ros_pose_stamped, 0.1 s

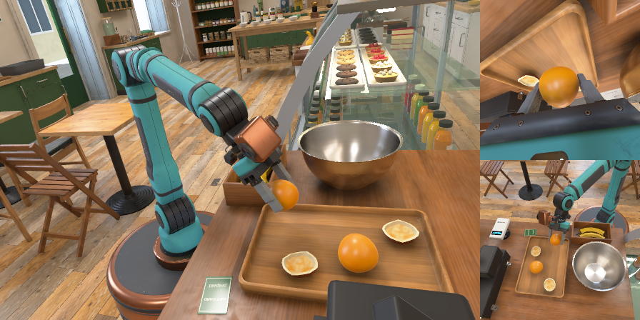R 596 -375 996, 54 -16 -83, 28 96 0, 66. Camera 716 -955 1394, -30 84 -45, 95 27 -14
pose: {position: {x: 0.5964, y: -0.3747, z: 0.9955}, orientation: {x: 0.135, y: 0.946, z: -0.043, w: 0.292}}
gripper: {position: 0.0660}

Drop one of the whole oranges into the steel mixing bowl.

pose: {position: {x: 0.6110, y: -0.3322, z: 1.0488}, orientation: {x: 0.129, y: 0.956, z: -0.035, w: 0.262}}
gripper: {position: 0.0615}
